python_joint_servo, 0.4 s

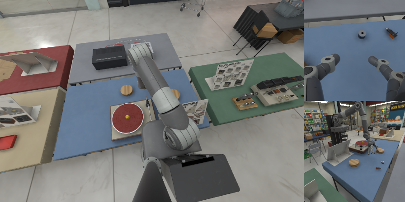R joints -21 64 -7 104 -158 32 -101, 710 92 115, 65 -12 -75, -16 -99 2, 68, tips 0 -47 176, 30 125 157, 0 44 178, -30 123 159. Torso joints 978. Base. Head -10 63. Camera 2 145 1027, 45 -8 -89, -17 -98 0
arm.servo_j([-0.375, 1.121, -0.126, 1.813, -2.754, 0.562, -1.759])
arm.gripper.move(0.068)
arm.move_thumb(0.000, -0.047, 0.176)
arm.move_index(0.030, 0.125, 0.157)
arm.move_middle(0.000, 0.044, 0.178)
arm.move_ring(-0.030, 0.123, 0.159)
torso.move(0.978)
base.move(0.000, 0.000, 0.000)
head.move(-0.176, 1.100)

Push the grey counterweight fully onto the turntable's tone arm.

arm.servo_j([-0.293, 1.274, -0.149, 1.540, -2.697, 0.487, -1.805])
arm.move_index(0.030, 0.124, 0.157)
arm.move_middle(0.000, 0.045, 0.178)
arm.move_ring(-0.030, 0.126, 0.155)
torso.move(0.979)
